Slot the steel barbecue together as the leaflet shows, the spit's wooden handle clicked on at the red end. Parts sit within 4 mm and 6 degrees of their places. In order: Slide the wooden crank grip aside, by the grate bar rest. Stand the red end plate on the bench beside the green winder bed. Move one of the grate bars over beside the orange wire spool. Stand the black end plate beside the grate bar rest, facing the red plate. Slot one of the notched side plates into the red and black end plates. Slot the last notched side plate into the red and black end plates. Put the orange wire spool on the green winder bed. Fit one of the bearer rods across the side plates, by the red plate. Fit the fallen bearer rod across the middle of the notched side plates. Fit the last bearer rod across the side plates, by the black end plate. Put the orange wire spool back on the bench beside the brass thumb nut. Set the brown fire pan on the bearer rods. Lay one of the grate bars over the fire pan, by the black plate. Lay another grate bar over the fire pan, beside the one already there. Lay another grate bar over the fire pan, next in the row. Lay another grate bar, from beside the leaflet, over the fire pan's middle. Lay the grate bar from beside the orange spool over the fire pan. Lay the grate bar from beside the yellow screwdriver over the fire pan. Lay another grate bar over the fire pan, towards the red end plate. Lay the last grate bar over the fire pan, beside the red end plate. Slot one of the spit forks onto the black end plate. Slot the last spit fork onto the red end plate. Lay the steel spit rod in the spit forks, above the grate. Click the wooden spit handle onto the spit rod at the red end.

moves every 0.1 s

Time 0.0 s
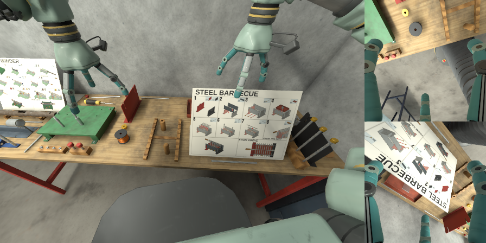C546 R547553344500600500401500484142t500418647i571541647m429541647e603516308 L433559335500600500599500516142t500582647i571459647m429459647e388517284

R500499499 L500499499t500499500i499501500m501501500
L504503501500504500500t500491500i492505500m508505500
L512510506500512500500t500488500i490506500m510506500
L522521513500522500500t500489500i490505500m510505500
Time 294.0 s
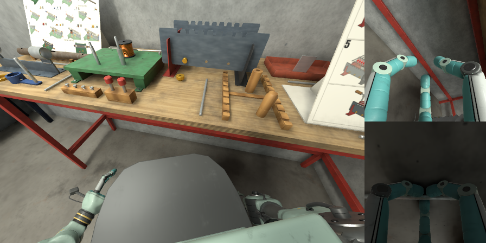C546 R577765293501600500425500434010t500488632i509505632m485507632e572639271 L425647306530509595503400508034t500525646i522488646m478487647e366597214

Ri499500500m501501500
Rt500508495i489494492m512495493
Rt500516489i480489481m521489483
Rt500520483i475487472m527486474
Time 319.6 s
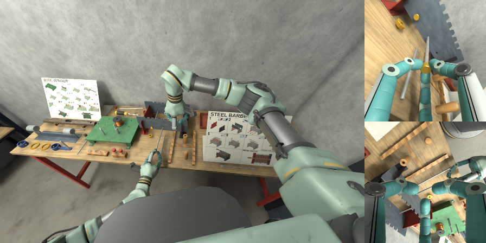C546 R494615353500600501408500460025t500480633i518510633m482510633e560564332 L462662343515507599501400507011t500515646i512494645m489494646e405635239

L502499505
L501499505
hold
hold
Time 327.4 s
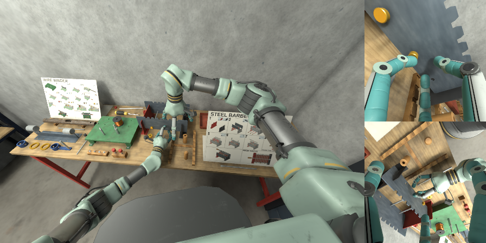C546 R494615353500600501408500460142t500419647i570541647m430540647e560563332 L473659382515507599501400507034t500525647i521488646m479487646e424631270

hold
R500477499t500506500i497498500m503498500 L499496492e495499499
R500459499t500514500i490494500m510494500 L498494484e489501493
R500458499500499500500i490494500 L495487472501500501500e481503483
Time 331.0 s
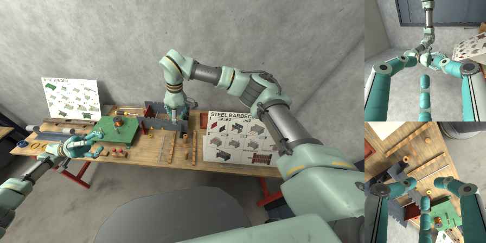C546 R494604353501600500408501460035t500475647i522513647m478513647e560556332 L418603318594467494527585455034t500525647i521488646m479487646e374601255

L492485489524496522500
L493485488524496522500
L493485488524496522500
L494486487523497523500
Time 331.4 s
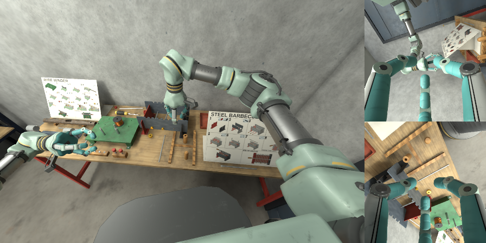C546 R494604353501600500408501460035t500475647i522513647m478513647e560556332 L415599315600495493503599483034t500525647i521488646m478487646e366591249

L494487487523497523500
L494487487522497523500
L494488487522497523500
L495488486522497523500
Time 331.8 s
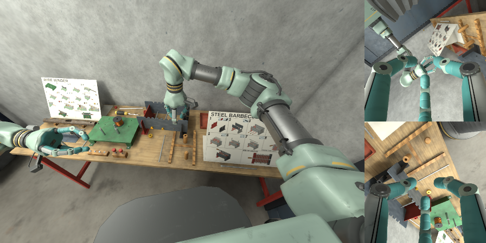C546 R494604353501600500408501460035t500475647i522513647m478513647e560556332 L412596311597524499476596510034t500525647i521488646m478487646e360580240

L495489486522498524500
L495489485520498526500
L495490485517499527500
L495491484514499529500
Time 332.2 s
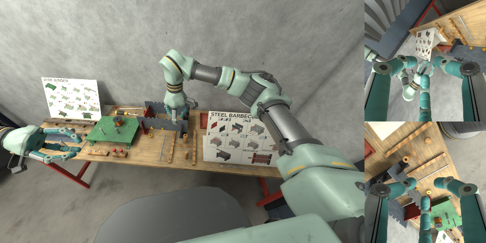C546 R494604353501600500408501460035t500475647i522513647m478513647e561556332 L410593306585552511448579532034t500525647i521488646m478487646e356569229

L496492485511499528500
L498494490508499520500
L500496495
L501498498
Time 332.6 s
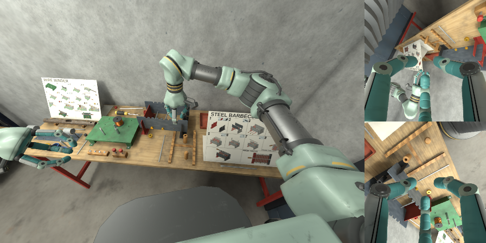C546 R494603354500600500408501460035t500475647i522513647m478513647e560556333 L408592303569570519429559539034t500525647i521488646m479487646e355561223

hold
hold
hold
hold
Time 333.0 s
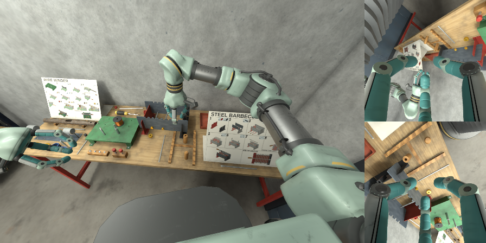C546 R494604353501600500408501460035t500475647i522513647m478513647e560556332 L408592303569570519429559539034t500525647i521488646m478487646e355561223

L503499498
R503498498
L503500499
hold
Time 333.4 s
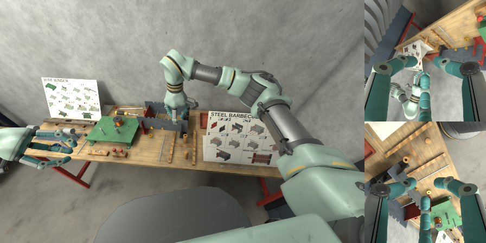C546 R494603353501600500408501460035t500475647i522513647m478513647e561556333 L408592303569570519429559539034t500525647i521488646m478487646e355561223

hold
hold
L500497493500498511500
L498497488500497522500
L496497484497494530500
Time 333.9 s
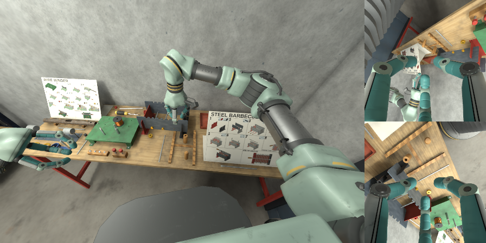C546 R494603353501600500408501460035t500475647i522513647m478513647e561556332 L408592302561577519423551538034t500525647i521488646m479487646e355559222

R502499498 L496500485494492530500
L496503487490489529500
L494506488488487527500
L493511488486485525500
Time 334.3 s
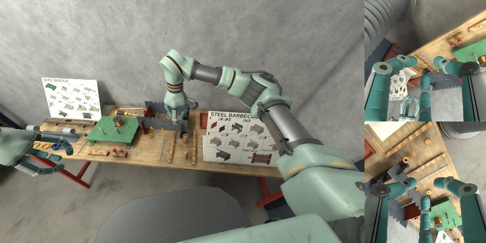C546 R494603353500600500408501460035t500475647i522513647m478513647e561556333 L404594297528595516406523524034t500525647i521488646m478487646e355561230

L492515487485483522500
L493515488486484518500
L494512490489487514500
L497507493493492508500
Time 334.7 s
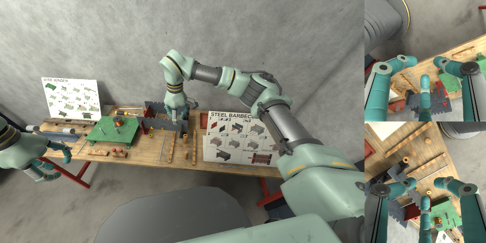C546 R494604353501600500408501460035t500475647i522513647m478513647e561556332 L401599293503600503400503503034t500525647i521488646m478487646e357562239

L499503496497496504500
hold
hold
hold
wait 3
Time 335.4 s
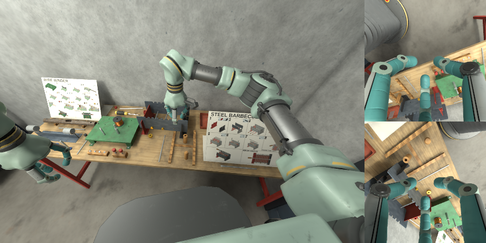C546 R494603353501600500408501460035t500475647i522513647m478513647e561556332 L400601292499600500400499500034t500525647i521488646m478487646e357563241

L501499500
hold
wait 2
B500500499
B500498492
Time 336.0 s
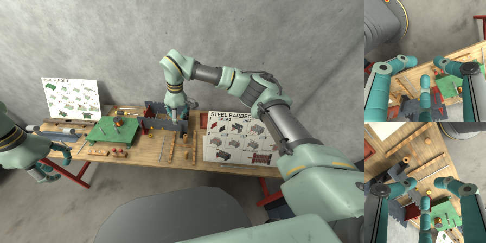C546 R494603353501600500408501460035t500475647i522513647m478513647e561556333 L400601292499600500400500500034t500525647i521488646m478487646e357563241

B500495479
B499491464
B499488449
B499485438
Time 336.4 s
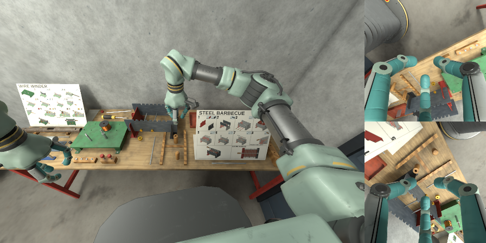C546 R495603353501600500408501460035t500475647i522513647m478513647e559556334 L401601292500600500400500500034t500525647i521488646m478487646e357563238

B499483429
B498482424
B498482421
L500498497500500500500 B498482423
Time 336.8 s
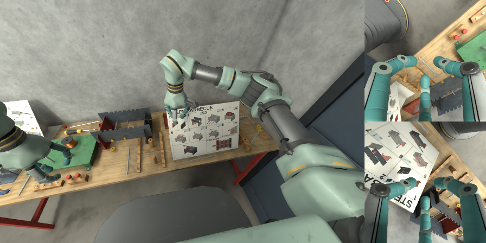C546 R494604353500600500408500460035t500475647i522513647m478513647e557556333 L400601292499600500400499500034t500525647i521488646m478487646e355563237

B498483429
B498485438
B499488449
B499491463
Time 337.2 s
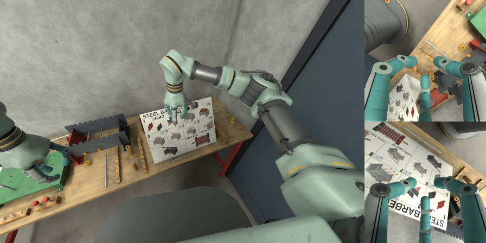C546 R494603353500600500408500460035t500475647i522513647m478513647e558556333 L399600292499600500400499500034t500525647i521488646m478487646e355562239

B500495478
hold
hold
hold
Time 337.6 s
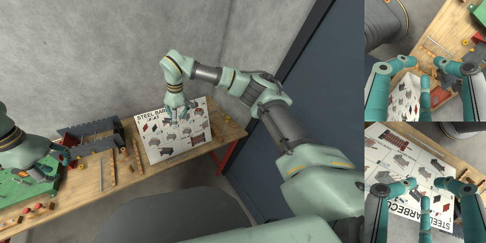C546 R494603353500600500409500460035t500475647i522513647m478513647e561556332 L400601292499600500400499500034t500525647i521488646m478487646e357563241

L500499499
hold
hold
hold
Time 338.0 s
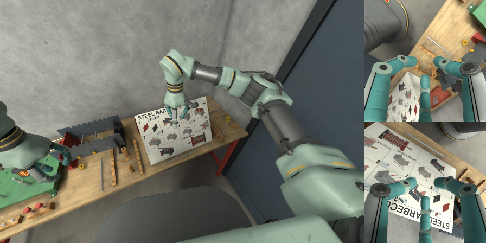C546 R494603353500600500408501460035t500475647i522513647m478513647e561556332 L400600292499600500400499500034t500525647i521488646m478487646e357563241

hold
hold
R511500502499493500500
R524502507498486501500
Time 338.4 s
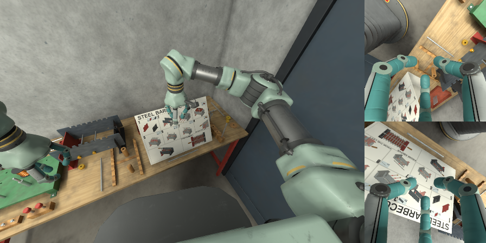C546 R496604354501600500410500456035t500475647i522513647m478513647e561556332 L400601292500600500400500500034t500525647i521488646m478487646e357563241

R541505513497476502500
R551507516496470502500
R556508518495465502500
R557508518495464502500
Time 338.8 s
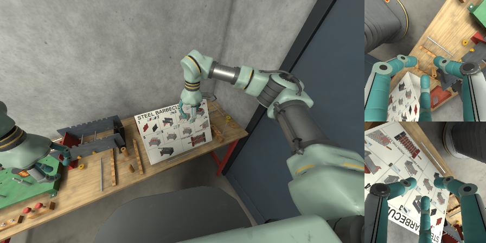C546 R513607359499600494432495427035t500475647i522513647m478513647e574555330 L400600292499600500400499500034t500525647i521488646m478487646e357563241

R556507518495463502500
R555507518495464502500
R555508519495463501500
R556508519495464501500
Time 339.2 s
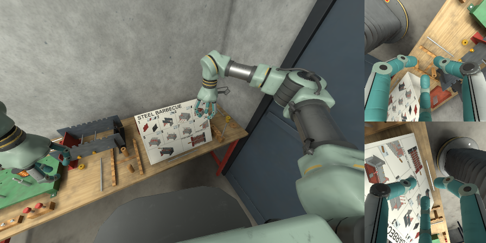C546 R532610366501599488470488405035t500475647i522513647m478513647e584552327 L400601292500600500400500500034t500525647i521488646m478487646e357563241

R557508519495463502500
R557508518495463502500
R556508518496463502500
R554508517496464502500
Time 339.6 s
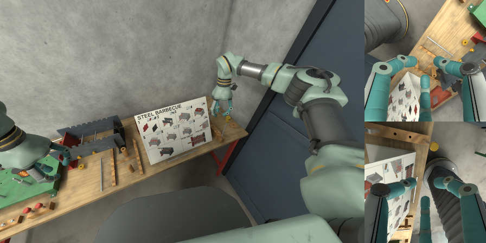C546 R552613373505598483513482402035t500475647i522513647m478513647e589549325 L400600292499600500400499500034t500525647i521488646m478487646e356563241

R547506515496469502500
R537505511497475501500
R522502506498485500500
hold
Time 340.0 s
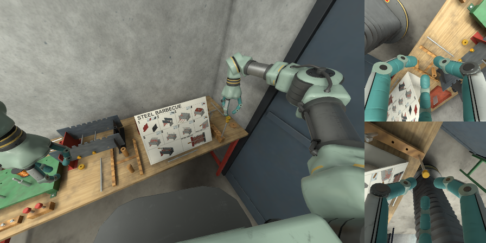C546 R564615377508598481540479411035t500475647i522513647m478513647e590548325 L400600292499600500400499500034t500525647i521488646m478487646e356563241

hold
hold
hold
R501499499
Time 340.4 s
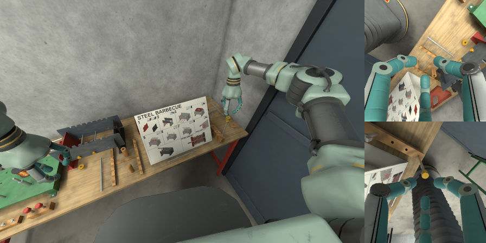C546 R564615377509598481540479411035t500475647i522513647m478513647e590548325 L400600292499600500400499500034t500525647i521488646m478487646e357563241

Re496508503
Re497514503
Re499520502
Re499520502
